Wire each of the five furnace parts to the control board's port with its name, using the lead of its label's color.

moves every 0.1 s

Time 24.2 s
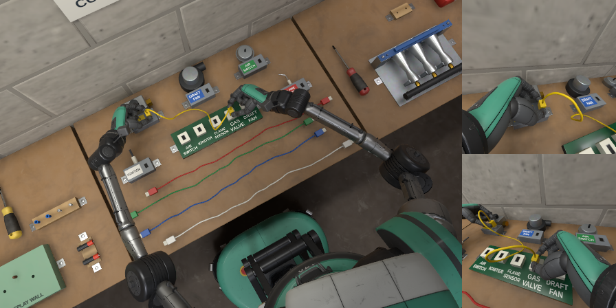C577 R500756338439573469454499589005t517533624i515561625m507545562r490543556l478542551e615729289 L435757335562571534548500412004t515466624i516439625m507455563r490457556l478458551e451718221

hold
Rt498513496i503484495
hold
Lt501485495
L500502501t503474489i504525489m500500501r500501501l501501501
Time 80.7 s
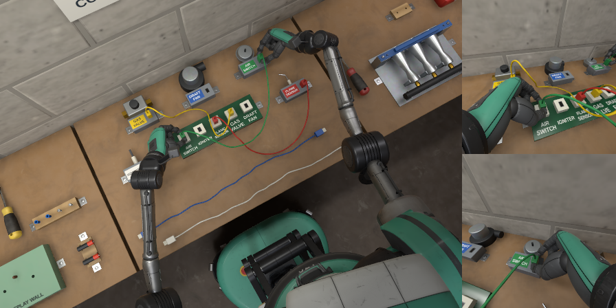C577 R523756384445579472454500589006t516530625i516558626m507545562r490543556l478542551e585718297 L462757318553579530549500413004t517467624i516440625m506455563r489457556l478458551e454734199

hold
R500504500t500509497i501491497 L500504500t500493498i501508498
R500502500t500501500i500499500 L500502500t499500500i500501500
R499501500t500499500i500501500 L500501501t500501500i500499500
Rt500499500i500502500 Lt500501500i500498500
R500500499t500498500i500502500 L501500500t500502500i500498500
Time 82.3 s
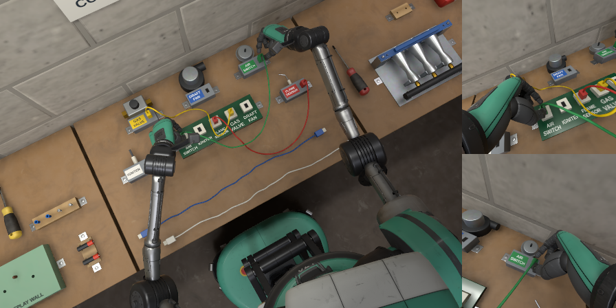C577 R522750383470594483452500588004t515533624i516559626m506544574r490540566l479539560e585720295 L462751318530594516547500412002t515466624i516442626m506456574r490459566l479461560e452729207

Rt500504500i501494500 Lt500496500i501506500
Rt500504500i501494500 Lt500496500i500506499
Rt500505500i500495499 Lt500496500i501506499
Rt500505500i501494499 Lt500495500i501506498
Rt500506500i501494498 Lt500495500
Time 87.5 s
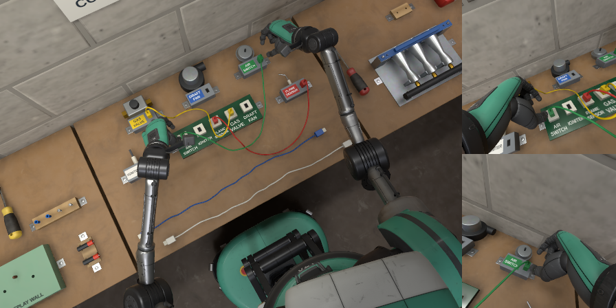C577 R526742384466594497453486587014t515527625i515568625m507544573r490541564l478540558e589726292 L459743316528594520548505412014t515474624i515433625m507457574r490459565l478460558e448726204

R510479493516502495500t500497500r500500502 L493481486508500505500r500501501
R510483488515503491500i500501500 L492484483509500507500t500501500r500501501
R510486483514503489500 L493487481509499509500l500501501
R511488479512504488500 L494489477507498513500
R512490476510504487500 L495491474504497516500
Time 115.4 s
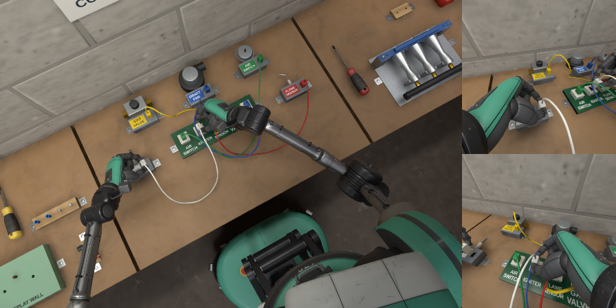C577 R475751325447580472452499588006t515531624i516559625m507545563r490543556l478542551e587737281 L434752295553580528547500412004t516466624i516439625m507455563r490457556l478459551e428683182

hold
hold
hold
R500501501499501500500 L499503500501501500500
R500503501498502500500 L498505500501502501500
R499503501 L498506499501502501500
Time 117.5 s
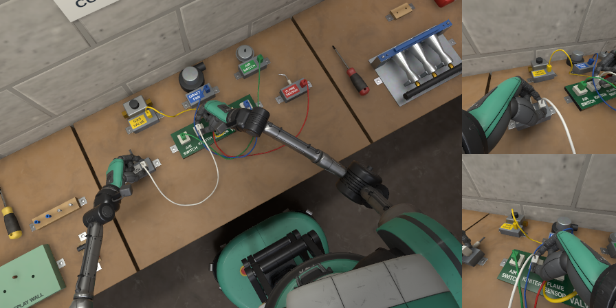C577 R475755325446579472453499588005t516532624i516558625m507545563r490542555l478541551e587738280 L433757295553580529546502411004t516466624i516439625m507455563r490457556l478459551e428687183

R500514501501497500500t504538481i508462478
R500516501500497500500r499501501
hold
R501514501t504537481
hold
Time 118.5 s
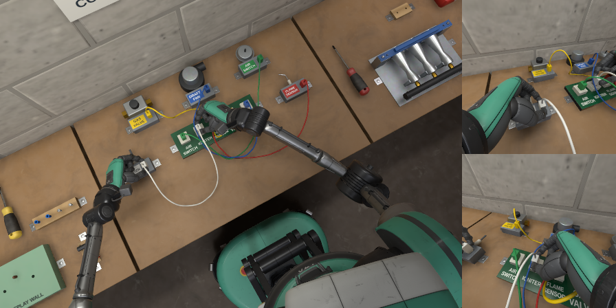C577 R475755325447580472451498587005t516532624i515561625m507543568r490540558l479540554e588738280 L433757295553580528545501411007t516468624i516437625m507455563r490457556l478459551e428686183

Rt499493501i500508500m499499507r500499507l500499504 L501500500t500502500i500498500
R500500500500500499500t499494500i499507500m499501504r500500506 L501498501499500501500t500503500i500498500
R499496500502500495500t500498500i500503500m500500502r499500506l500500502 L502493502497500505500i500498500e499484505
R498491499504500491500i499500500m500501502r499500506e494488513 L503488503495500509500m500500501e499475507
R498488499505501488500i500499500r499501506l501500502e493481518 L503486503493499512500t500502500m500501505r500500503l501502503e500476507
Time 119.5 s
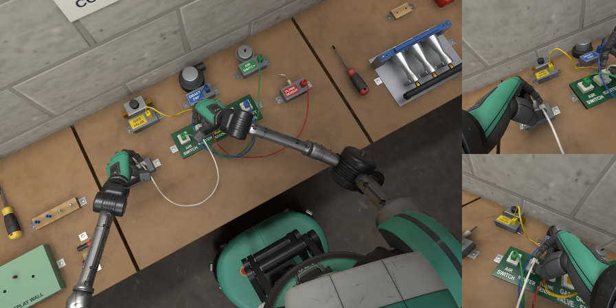C577 R474750324470594484453500588006t515532624i515562626m506544575r490540567l479539560e581729287 L434752295530594517548500412003t515467624i516440626m507456574r490460566l479461560e428676186

Rt500504500i501494500 Lt500497500i501506500
Rt500504500i501494500 Lt500497500i500506500
Rt500504500i500494500 Lt500496500i501506500
Rt500505500i501494500 Lt500496500i501506499
Rt500505500i501494499 Lt500496500i501506498
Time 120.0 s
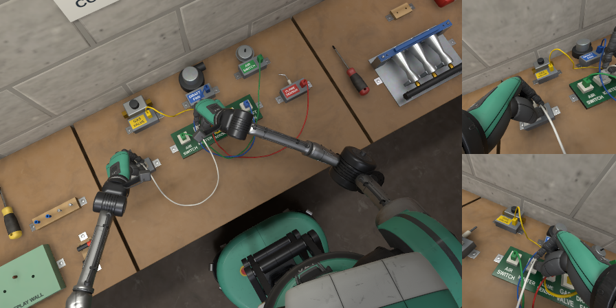C577 R474749324470594484453500588000t515537625i516554626m506544575r490540566l479539560e581729288 L434751296530594517548500412000t515463624i517447626m507456574r490460566l479461560e428676186

Rt500505500i501493499 Lt500495500i501506498
Rt500507499i501493498 Lt500495500
Rt499508499i500497499 Lt500494500i501505499
Rt500508498i501492498m500500499 Lt500496499i500503499
Rt501514495i503485495m500500497r500500497l500500498 Lt501490496i502510496m500501499r500500499l500500499
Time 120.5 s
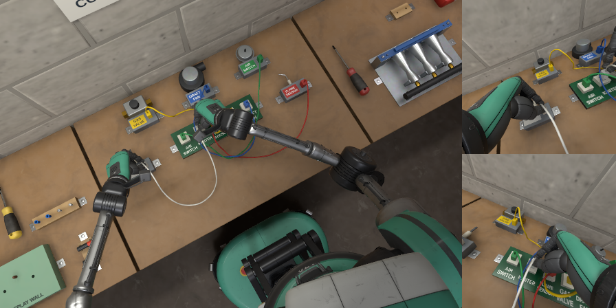C577 R474749324470594484453500588000t515540625i516555626m506544574r490540566l479539560e581729288 L434751295530594517548500412000t515460625i516447626m507456574r490460566l479461560e428676186

R500503500t502520492i504478491 Lt502483493i503517493m500500497r500500497l500500497
R500504499m500500497r500500497l501500497 L499501500t502480492i503520492
R500504499m500500497r500500497 L499502500t501482493m500500497r500500497l501500497
R500505499t501520492m500500497r500500497l501501498 L500503500m500500497r500500497l501499498
R500508500m500500497r500500497l500500498 L500505501m500500497r500500497l501499498
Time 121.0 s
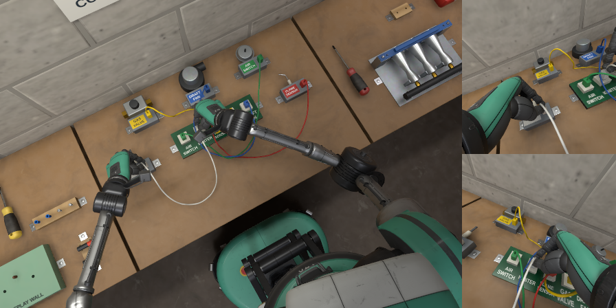C577 R474750324469594484453500588000t516540625i517554626m506544569r490540562l479540556e581729287 L434752296530594517548501412000t515459624i519449626m507456569r490460562l479460556e428676186

R500511501m500500497r500500497l500500498 L499509501i501518492m500500497r500500497l500500498
R501513502m500500497l500500498 L499512501499500500500m500500497r500500497l500500498
R501516502m500500497r500501497l500501498 L499514500m500500497l500500498
R501519502m500500497l500501498 L499517500m500500497r500499498l500499498
R501520502m500500497r500501498l500501498 L498517501m500500497l500499498
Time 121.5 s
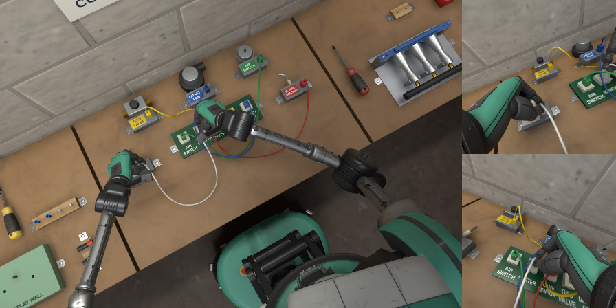C577 R474751324468593484452498588000t516540625i517554626m506544564r490541558l478541552e581730287 L434753296530594518548501412000t515459624i518450625m507456565r490460558l479459552e429677188

R501523502m500501498r500501498 L498519500m500499498r500499498
R500525503l500501499 L497522500r499499499l500499499
R500526503r500501499 L497523500m500499499
Rr499502499 Lr500498499
hold
hold
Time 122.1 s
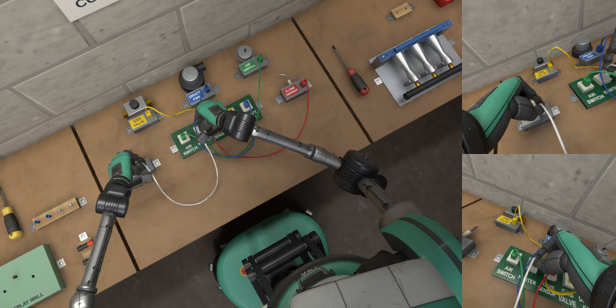C577 R475751324467593485453498588000t516540625i517554626m506545563r490543556l478542551e581730287 L434753296530594518548502412000t515459624i518449625m507455563r490457556l478458551e429677188

R499521504
R498517505
R498516505 Lr499500500
R498518505
R498522505
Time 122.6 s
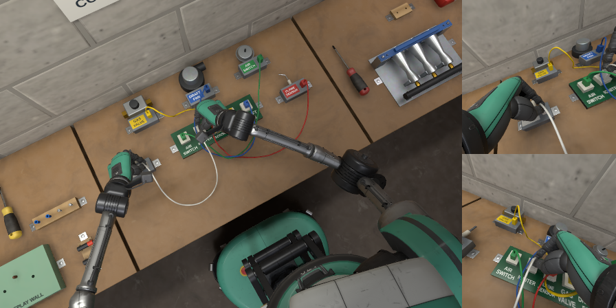C577 R475751324468593484452498588000t516540625i517553626m506545563r489543556l478542551e581730287 L434753296530594518548502412000t515459624i518450625m507455563r490457556l478458551e429677188

R498526504
R498527503
R499526501
hold
hold
R499517501t501517493i503481492m500500501r500500501 L498515501t502485494i502515494m500500501
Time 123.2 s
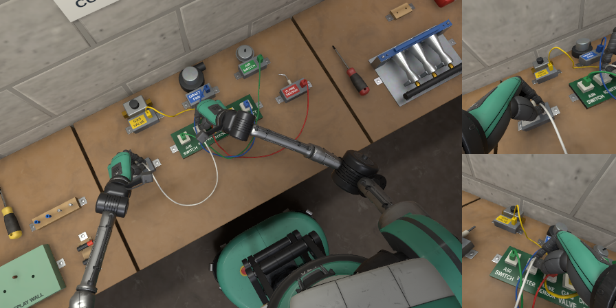C577 R474752325467593485453498588000t516540625i517554626m506545563r489543556l478542551e581730287 L434753296530594518548502412000t515459624i518450625m507455563r490457556l478458551e429677188

R499508500t500505497i501493497m500499505r500499504l500500502 L498508500t501496498i500503498m500501505r500502503l500500502
R499504500t499492499i499507499m500498508r501498509l501498504 L499504500t501509500i498490500m500502510r500501505l501503505
R500499500t499488500i498512499m500500506r500499506l501498507 L499500499t501513500i498485500m500500508r500501506l501502504
R503491501t499486500i498513499m500501504 L497491498t500514501i498484500m500500506r500501504l500501503
R507480503i499508500m500500502r500500502l500499504 L495480497i499490500r500500502l500500502
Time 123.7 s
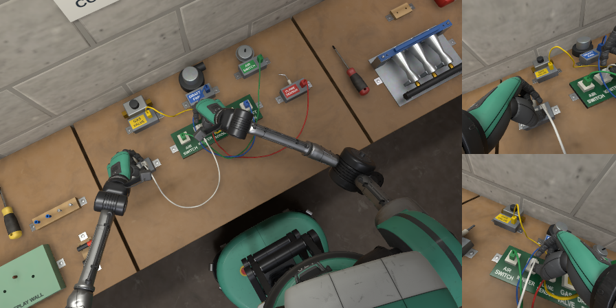C577 R475751325470594483453500588009t515530624i515564625m506544571r490541563l479540558e581730287 L433752296530594516548500412009t515470624i515437625m507456572r490459562l478460556e428677186

R515470504501500500500t500497500m500500502l500500502 L493471492501500501500t500502500i500497500r500500502
R523465504502500501500t500498500i500503500m500500502l500500501e517492511 L493466489502500502500t500501500i500499500r500500502l501500502e501492479
R532466504504500501500t500498500i500503500m500500502r500499501 L494466485504500503500t500502500i500498500r500500502e501494474
R540470503506500502500t500498500r500499501 L497470483505500503500r500500502l500500502
R545475501506500502500m500499501 L499476481505500503500t500502500
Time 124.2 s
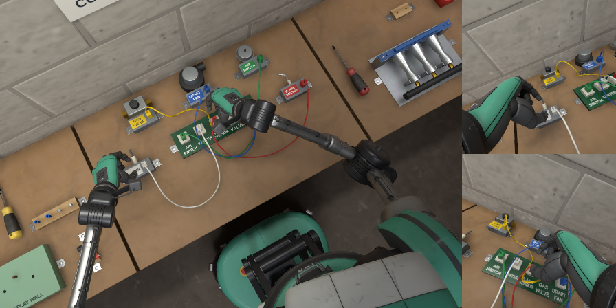C577 R489734328468594490453494588017t515525624i515569625m506544574r490540566l478539559e592727292 L430736290526594522548507412016t515475624i515432625m507456574r490459565l479460558e429675174

R547480500505499501500 L501480480504500504500r500501501
R549485500504499501500 L502485480504500503500
R551489500504500501500 L502489480503500503500
R552491500503500501500 L503491480503500502500
R552493500503500501500 L504493480502500502500
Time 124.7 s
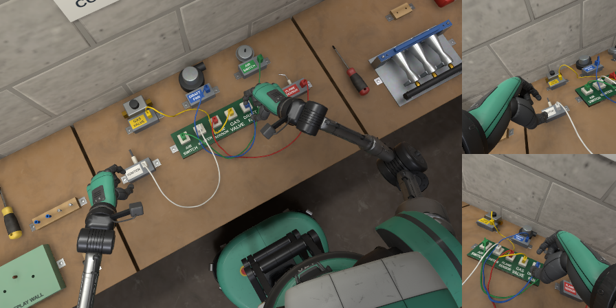C577 R515726328465594498453485587017t515524624i515569625m506543574r490540566l478539559e616728289 L431727279521594529548516413017t515475624i515431625m507456574r490460566l478460559e432679159

R552495500 L505495479502500502500
R551496500502499500500 L505496480
R549497500502499500500 L504497481501500501500
R545498500 L504499483
R538499499501500500500 L504500485501501500500
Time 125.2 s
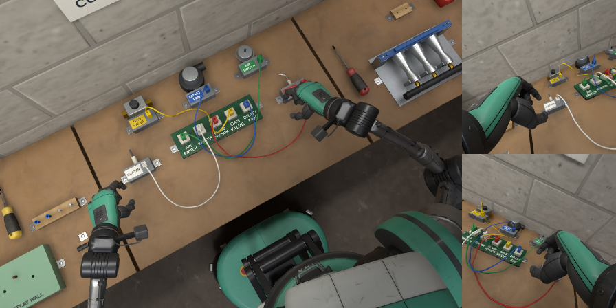C577 R541723328464593501453481586017t515524624i515569625m506543574r490540566l478539559e643721279 L433725269518593531547520414017t515475624i515431625m507456574r490460566l478460559e437685147

R531500499 L503500488501501500500
R524500499 L502500490
R517500500 L502500493
R509500501500500500500
hold
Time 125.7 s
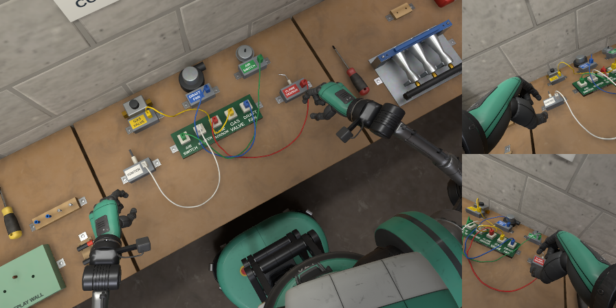C577 R553723328463593502454479586017t515524624i515569625m506543574r490540566l478539559e652717270 L434725264518593532546521414017t515475624i515431625m507456574r490460566l478460559e441687142

R500501500
hold
hold
hold
hold
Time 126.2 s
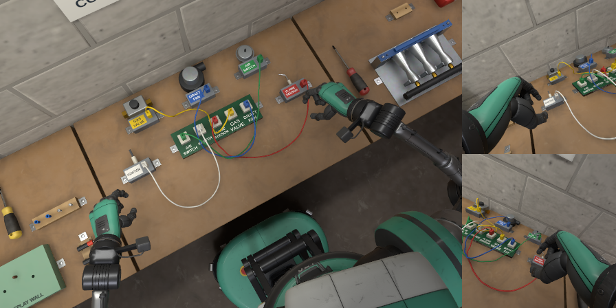C577 R553723328464593502454480586017t515524624i515569625m506543574r490540566l478539559e652717270 L434725264518593532546521414017t515475624i515431625m507456574r490460566l478460559e440687143

hold
hold
hold
hold
hold
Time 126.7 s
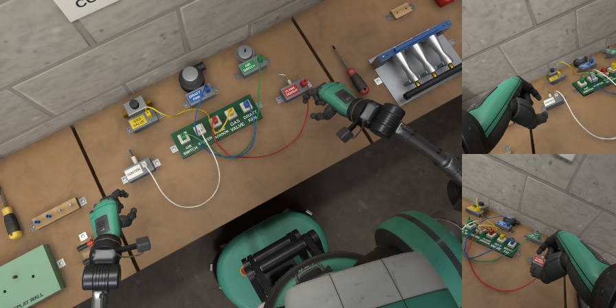C577 R553723328464593502454480586017t515524624i515569625m506543574r490540566l478539559e652717270 L434725264518593532546521414017t515475624i515431625m507456574r490460566l478460559e440687143

done
